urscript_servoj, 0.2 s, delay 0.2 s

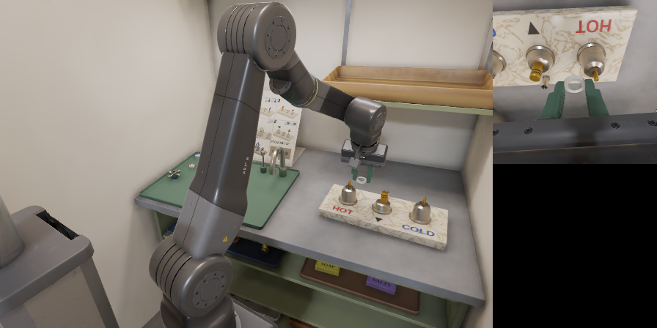R joints 11 33 82 9 46 -24, 610 -147 136, 34 5 -94, -13 99 0, 27. Torso joints 438. Camera -201 -345 609, 70 53 -47, 58 -81 -6
servoj([0.1899, 0.5834, 1.4289, 0.1510, 0.8043, -0.4108])
rq_move(192)
set_torso([0.438])

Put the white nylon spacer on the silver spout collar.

servoj([0.2923, 0.6944, 1.3034, 0.1673, 0.8277, -0.4725])
rq_move(206)
